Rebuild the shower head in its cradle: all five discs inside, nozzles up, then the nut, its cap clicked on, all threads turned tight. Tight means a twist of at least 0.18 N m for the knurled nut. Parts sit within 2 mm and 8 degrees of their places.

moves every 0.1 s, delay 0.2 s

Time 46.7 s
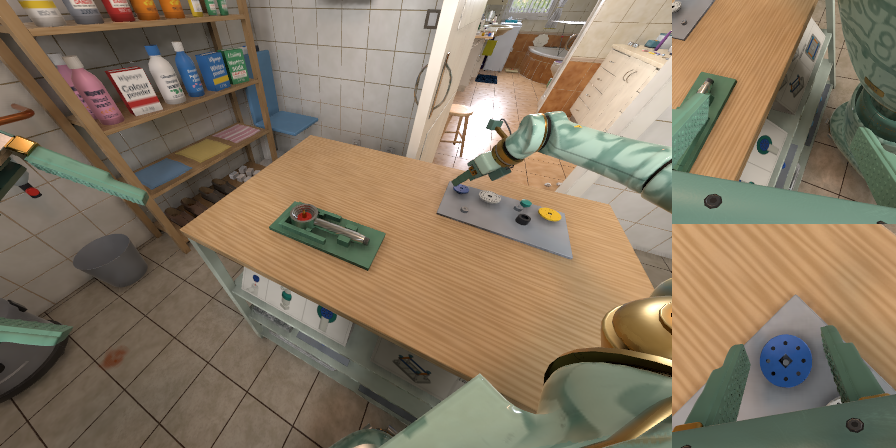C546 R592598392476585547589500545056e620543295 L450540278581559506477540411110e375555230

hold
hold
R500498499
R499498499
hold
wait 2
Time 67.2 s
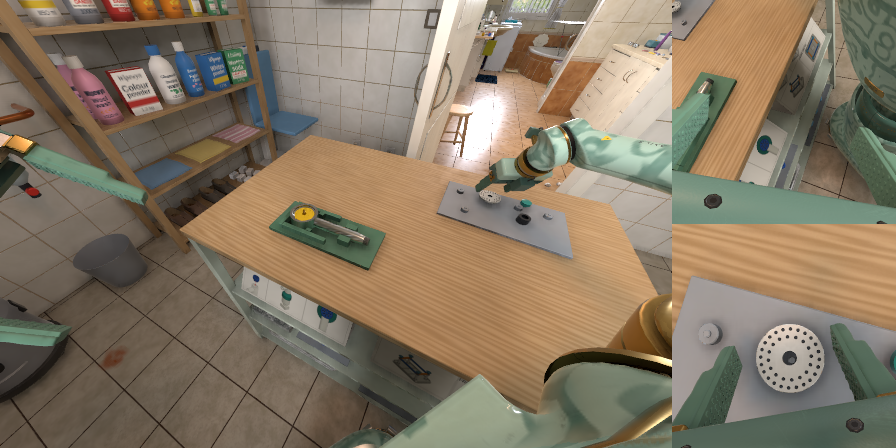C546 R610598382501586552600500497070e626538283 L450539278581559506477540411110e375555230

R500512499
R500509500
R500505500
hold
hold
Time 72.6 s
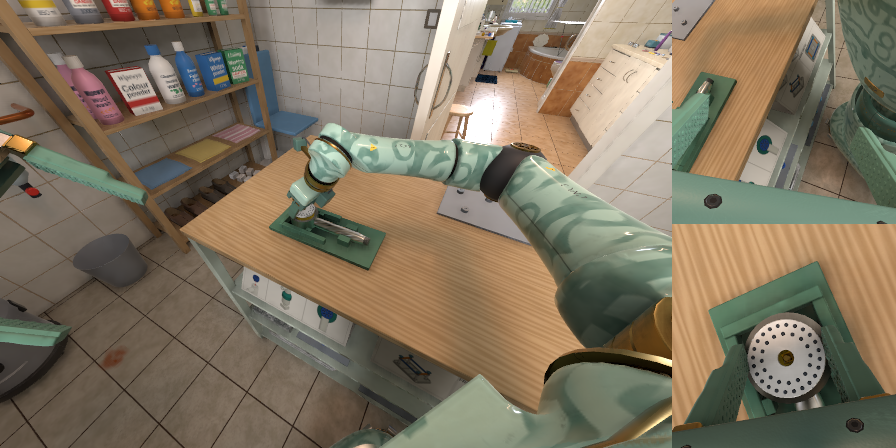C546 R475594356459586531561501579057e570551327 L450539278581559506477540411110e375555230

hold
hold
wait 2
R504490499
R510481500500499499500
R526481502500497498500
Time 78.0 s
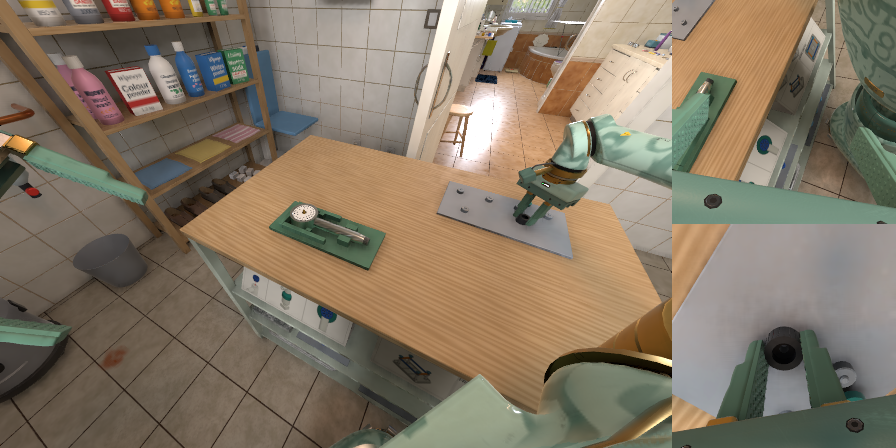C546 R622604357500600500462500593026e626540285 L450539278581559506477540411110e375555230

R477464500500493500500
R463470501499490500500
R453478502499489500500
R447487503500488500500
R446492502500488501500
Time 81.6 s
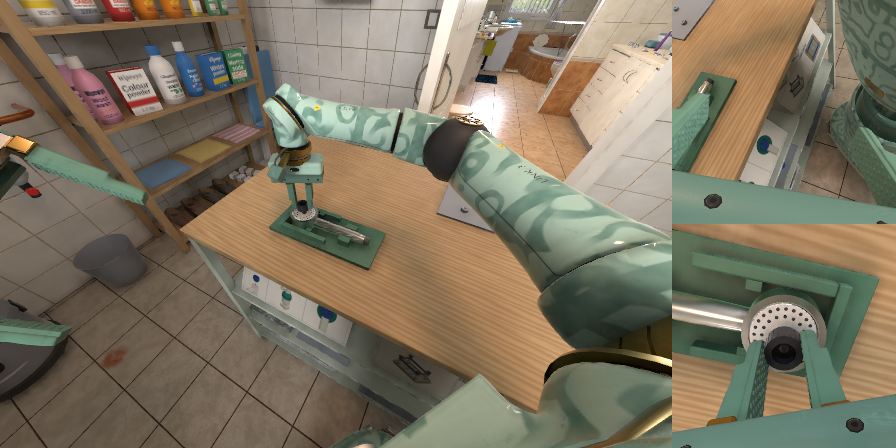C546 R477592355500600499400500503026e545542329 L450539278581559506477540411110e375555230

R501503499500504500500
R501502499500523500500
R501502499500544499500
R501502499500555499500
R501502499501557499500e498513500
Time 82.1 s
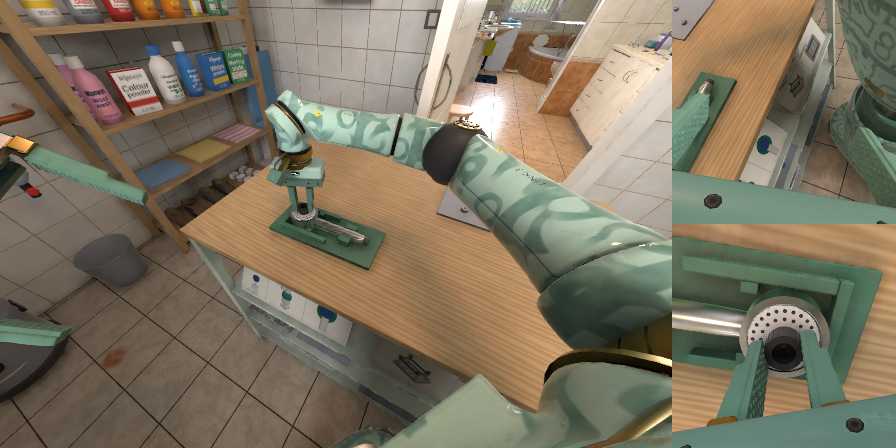C546 R477594356500600500401500516026e545543329 L450539278581559506477540411110e375555230

R501502499500558498500
R501502499500558498500
R500502499500558499500
R500502499500558499500e500503500
R500502499500558499500
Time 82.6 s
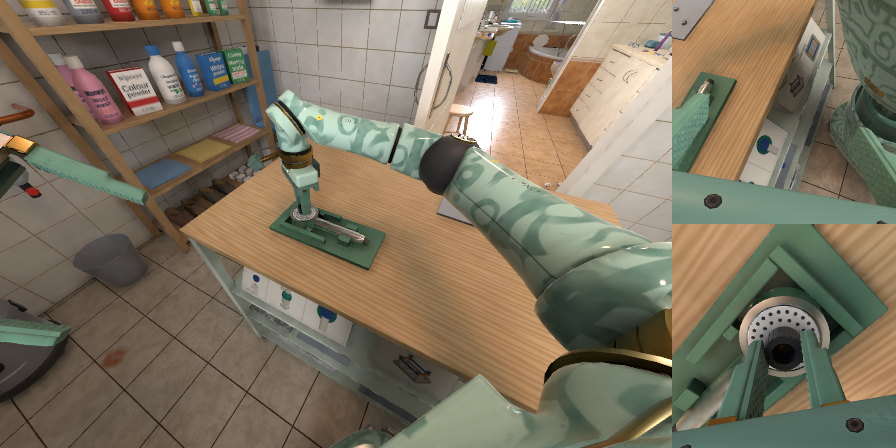C546 R477594356500600500461500592026e545548329 L450539278581559506477540411110e375555230

R501502499500557498500e500500500
R501502499500557498500
R500502499501558498500e499500500
R500501499501558498500e500497500
R500501499501558498500
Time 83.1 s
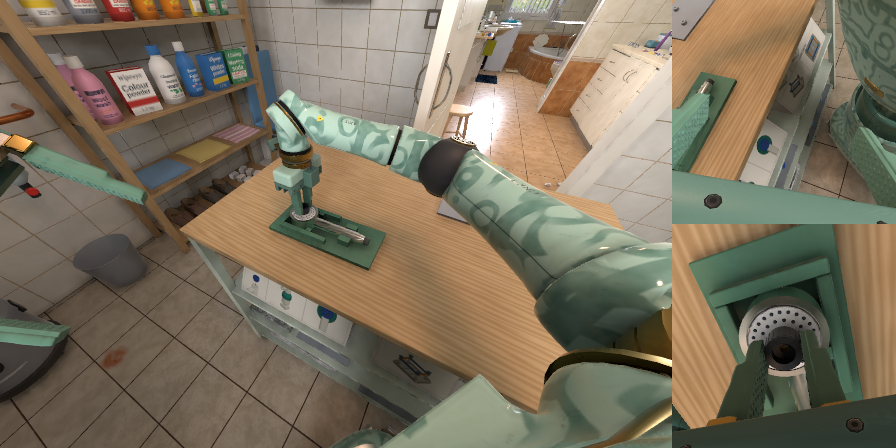C546 R477594356499600500560501580026e545549329 L450539278581559506477540411110e375555230

R500501499500557498500e499500499
R500501499500558498500e500499499
R500501500500557498500
R500501500500558498500e499500500
R500501500500557498500e500497500
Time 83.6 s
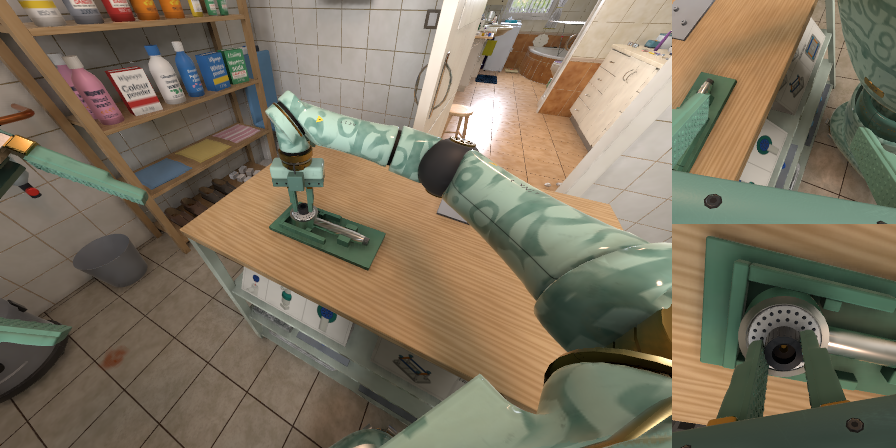C546 R477594356499600500599501488026e545549329 L450539278581559506477540411110e375555230

R501501499500558499500
R501501499500558498500e499499500
R501501500500557498500
R500501500500557498500e499499499
R500501500500556499500
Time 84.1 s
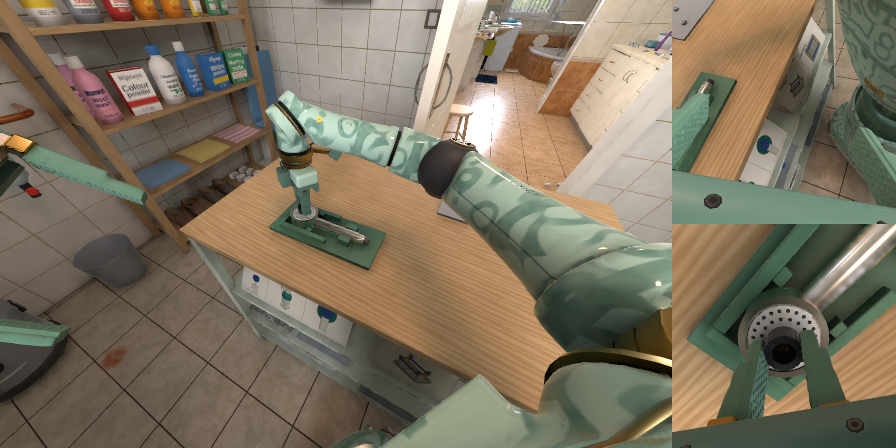C546 R477594355500600500539500408026e545549329 L450539278581559506477540411110e375555230

R500501499501554499500
R501501499501547499500
R501501500500529499500
hold
hold
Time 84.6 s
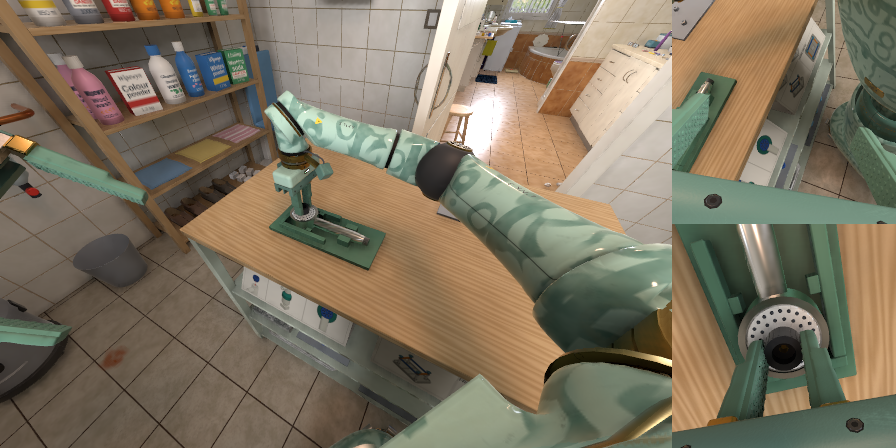C546 R477594355500600500446500416026e544551328 L450539278581559506477540411110e375555230

R500501499500500500500
hold
hold
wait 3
R501501500500499500510
R501500500
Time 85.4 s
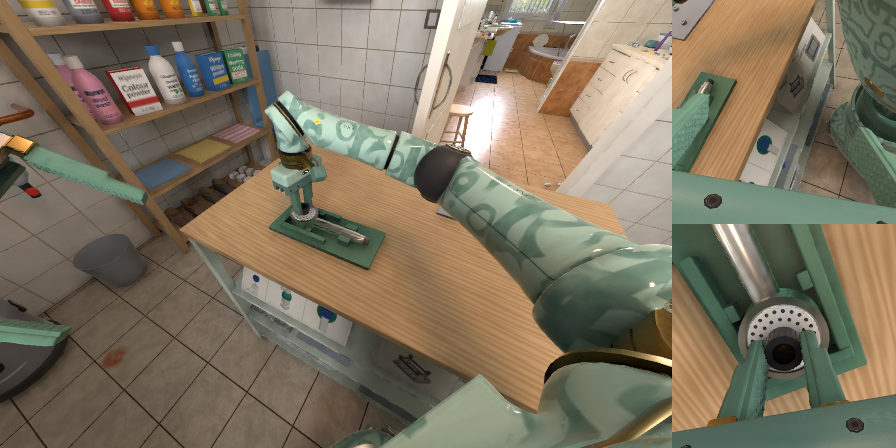C546 R477594356500600500438500422026e544551328 L450539278581559506477540411110e375555230

R500499500500498500500
R500498499500481500500
R500498499500459501500
R501499500500446501500
R501499500500443501500
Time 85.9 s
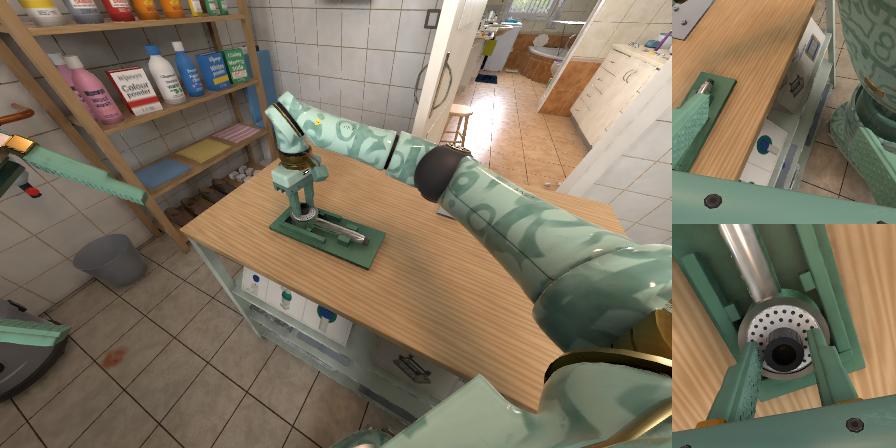C546 R477594355501600500446500416036e544551328 L450539278581559506477540411110e375555230

R500499500499443501500
R499499499499443501500
R500499499499443501500
R500499500500443502500
R500499500500443502500
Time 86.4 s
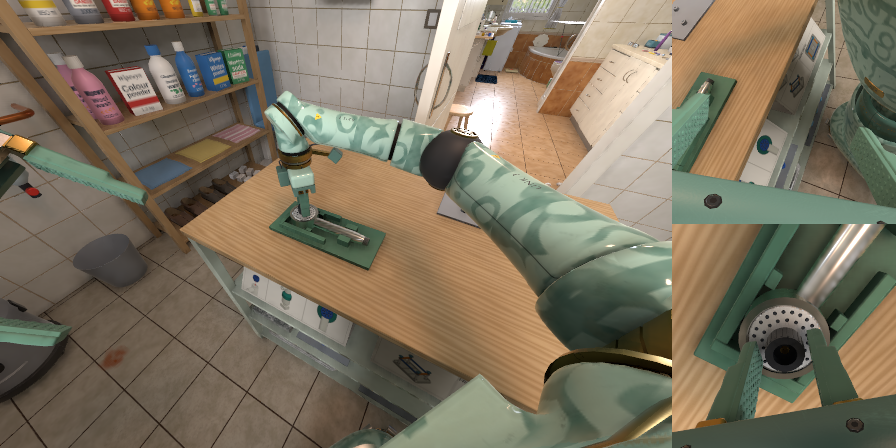C546 R477594355501600500543500410036e545545329 L450539278581559506477540411110e375555230

R500499500499443501500
R501499499499443501500
R500499499500443501500
R500499500500443501500
R500499500499443501500
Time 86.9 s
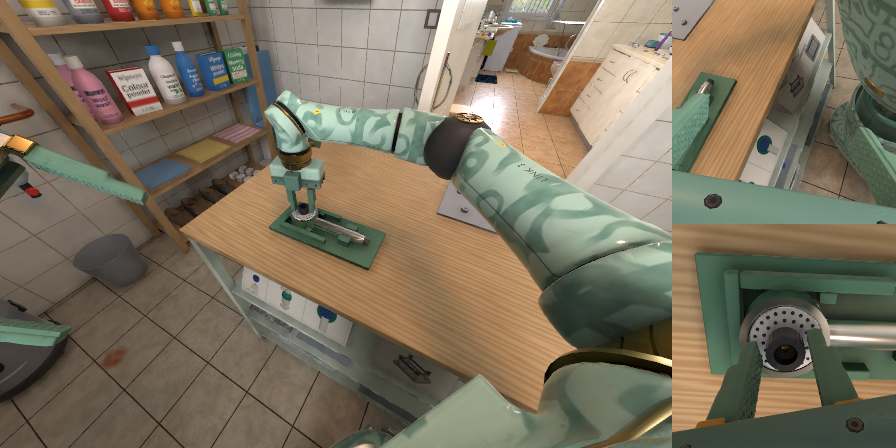C546 R477594355500600500600500492036e545540329 L450539278581559506477540411110e375555230

R500499500499443502500
R500499499500443502500
R501499499500443501500e501497500
R500499499500443501500
R500500499499443501500
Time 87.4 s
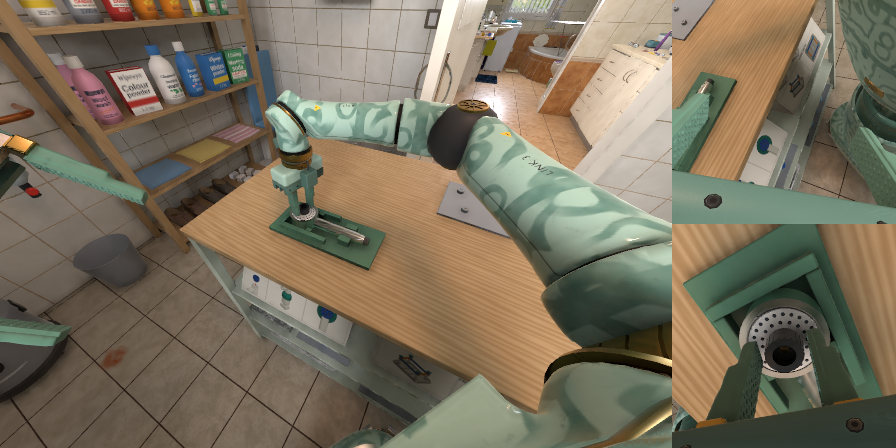C546 R477594355500600500557500582036e545536329 L450539278581559506477540411110e375555230

R500499500499442501500
R500499500499443501500
R500499500500443501500
R500499499500443501500
R500499499499443501500
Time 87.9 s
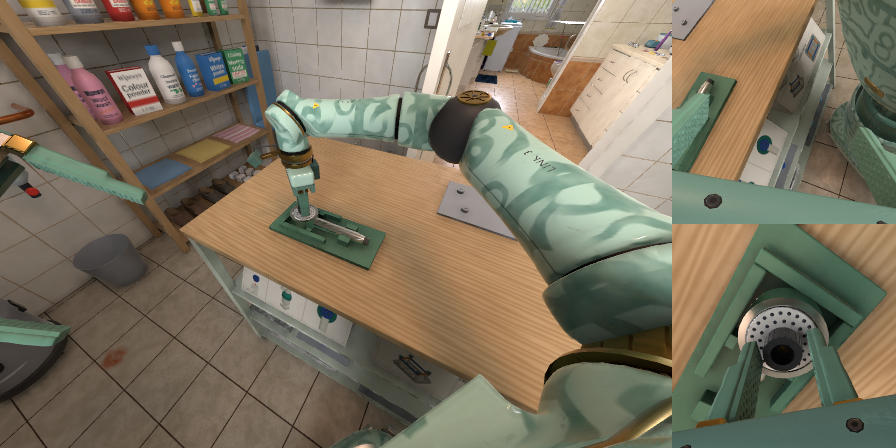C546 R477594356500600499458500591036e545533329 L450539278581559506477540411110e375555230

R501499499499443501500
R500500500500445501500
R501500500500458501500
R500499500500476501500
R501499500500491500500
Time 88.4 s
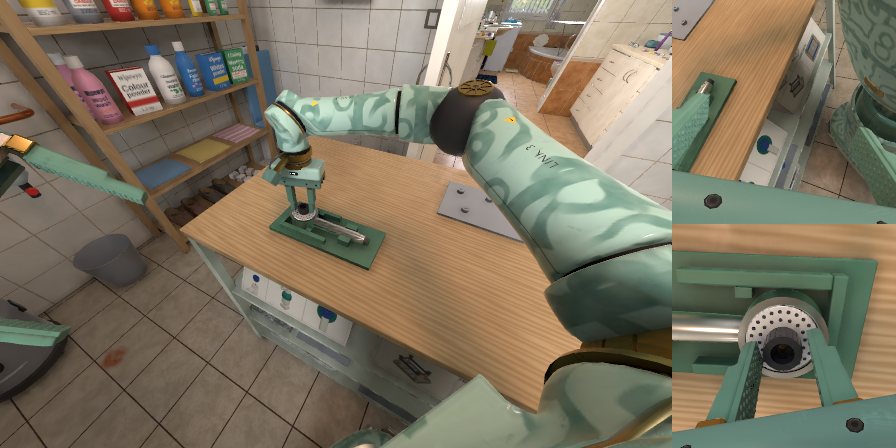C546 R477594355500600500401500510036e544530328 L450539278581559506477540411110e375555230

hold
R500499499500500500500
R500499499500500500478
hold
hold
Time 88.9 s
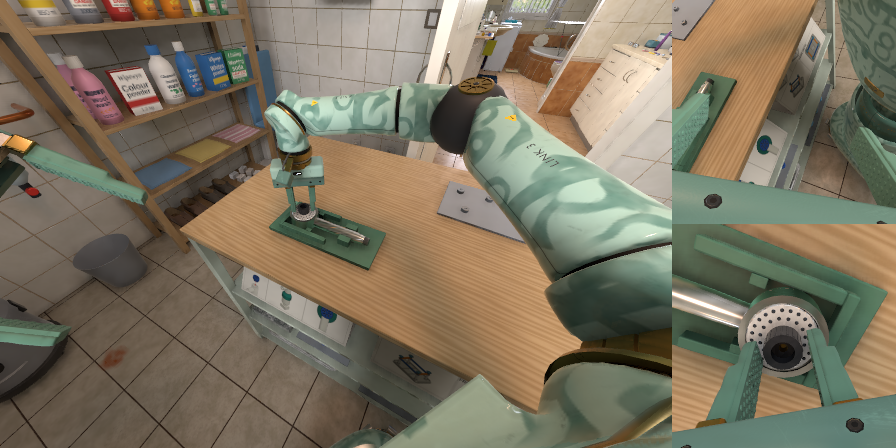C546 R477594356500600500401500488036e544529328 L450539278581559506477540411110e375555230

hold
R500499499500502500500
R500499499500519500500
R500500500500541499500
R500500500500554499500
R500500500500556499500
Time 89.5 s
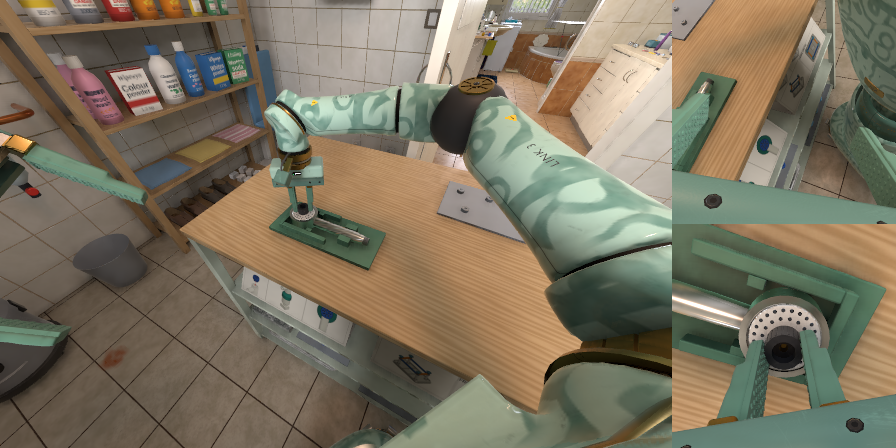C546 R477594355500600500400500499026e544530328 L450539278581559506477540411110e375555230

R500500500500557499500
R500500500501557499500e501508501
R500500500501557499500
R500500500500558499500
R500500500500557499500
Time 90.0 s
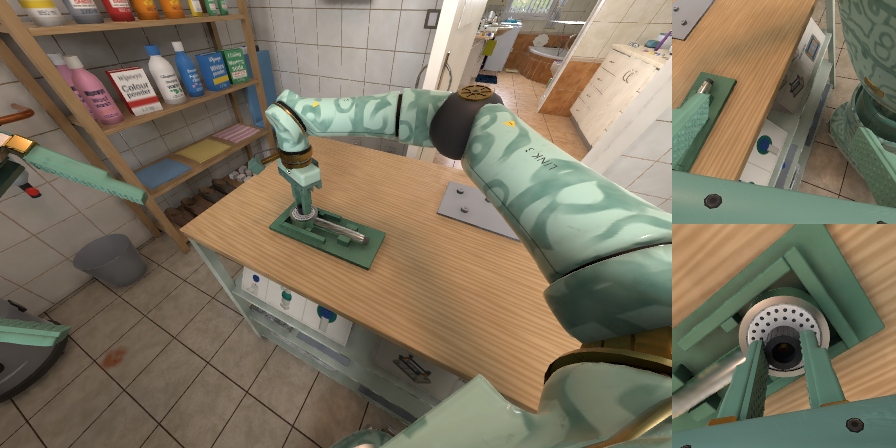C546 R477594356500600500445500584026e545532329 L450539278581559506477540411110e375555230

R500500500500557499500
R500500500501557499500
R500500500501557499500
R500500500501557499500
R500500500501557499500
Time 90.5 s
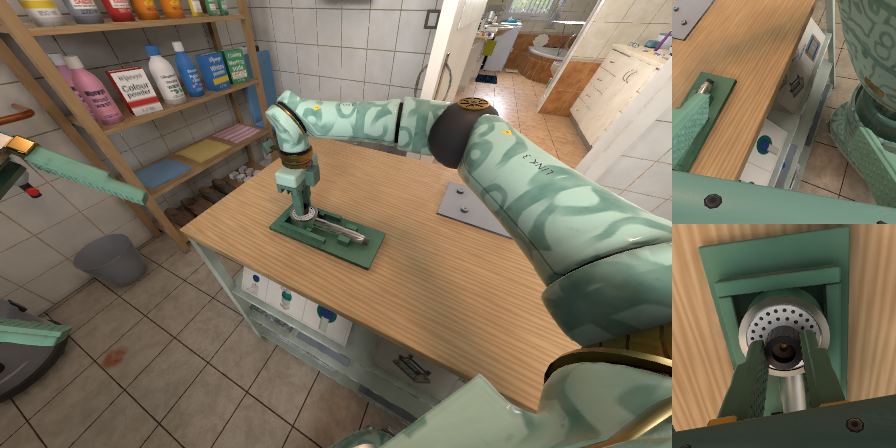C546 R477594356500600500545500589026e545536329 L450539278581559506477540411110e375555230

R500500500500557498500
R501500500500557498500e499511500
R501501500501557498500
R501501500501558499500
R501501500500557499500
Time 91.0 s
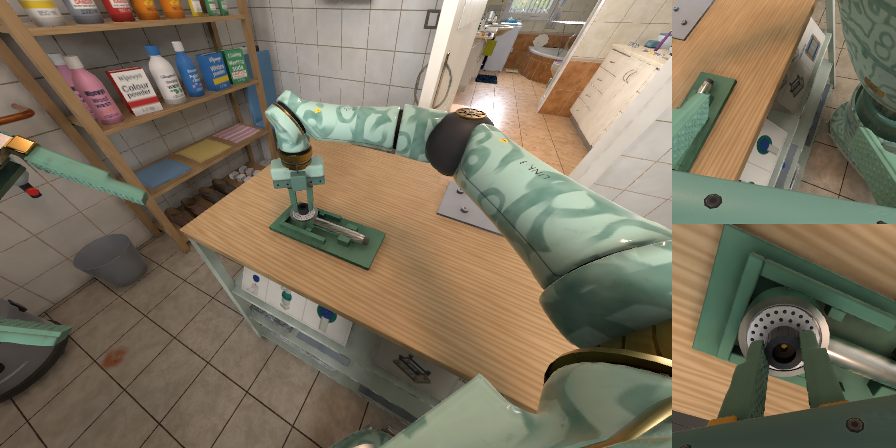C546 R477594356500600500600500506025e546540329 L450539278581559506477540411110e375555230

R501501500500557498500
R501501499500557498500
R501501499500557498500
R501501499499557498500
R501501499499557498500
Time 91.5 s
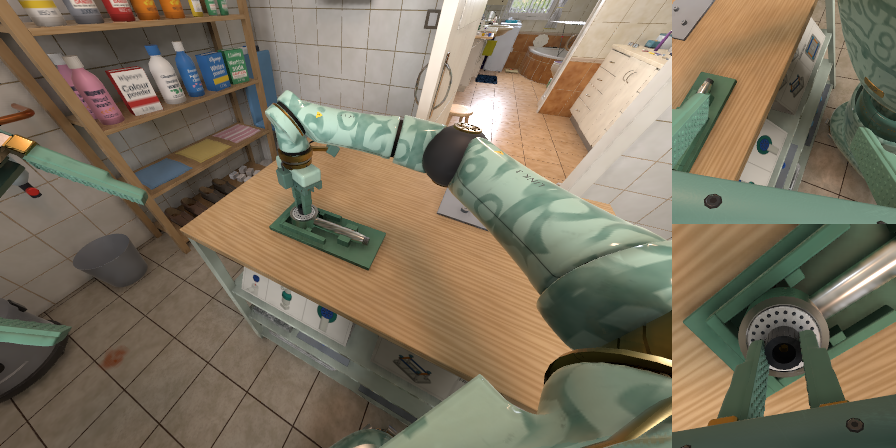C546 R477594356500600501556501417025e546544329 L450539278581559506477540411110e375555230

R501501499500558499500
R501501499500557499500
R500501499500549499500
R500501499500537499500
R500501500500522499500
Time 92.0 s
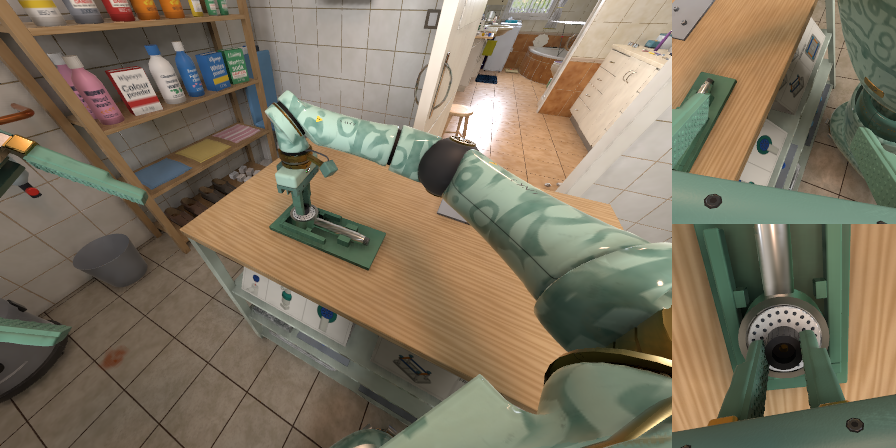C546 R477594355500600500456500410025e545549329 L450539278581559506477540411110e375555230

R501501500500509499500
hold
hold
R501501499500499499511
hold
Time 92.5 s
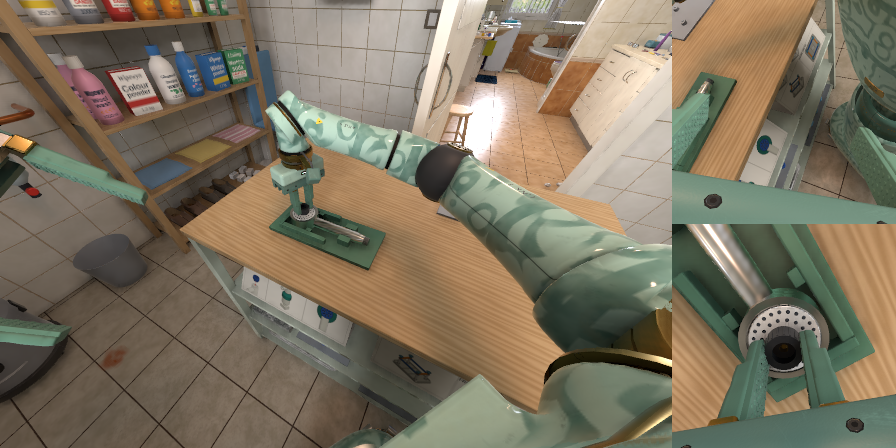C546 R477594356500600500426500432025e544551328 L450539278581559506477540411110e375555230

R500501499
hold
R500499500500491500500
R500499500499470501500
R501499500499452501500e501494501
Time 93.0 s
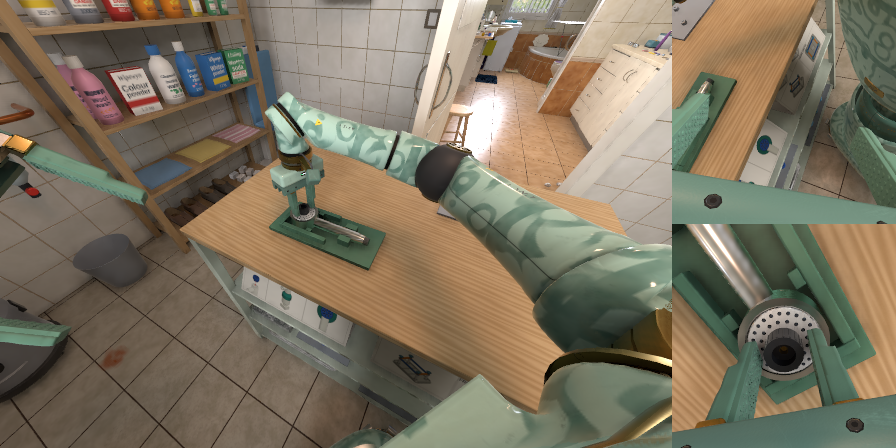C546 R477595355500600500427500432036e544551328 L450539278581559506477540411110e375555230

R501499500500444501500
R500499500500443501500
R500499499500443501500
R500499499499443501500
R500499500499443501500
